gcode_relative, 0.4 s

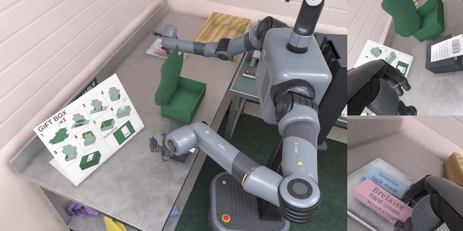R 535 -666 41, 15 -1 -99, -30 -95 -3, 31, tips 17 24 123, 26 71 125, 6 70 125, -14 65 121. L 487 227 209, 24 11 -97, -38 93 1, 31, tips 17 -23 124, 26 -70 125, 6 -70 124, -15 -70 121. Base. Camera 399 843 1099, 5 -67 -74, -100 -7 0

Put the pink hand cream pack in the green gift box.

T1 G91 G1 X-0.1 Y-1.3 Z38.1 A0.0 B0.0 C0.0 S15.6
T2 G91 G1 X0.0 Y0.0 Z0.0 A0.0 B0.0 C0.0 S30.9
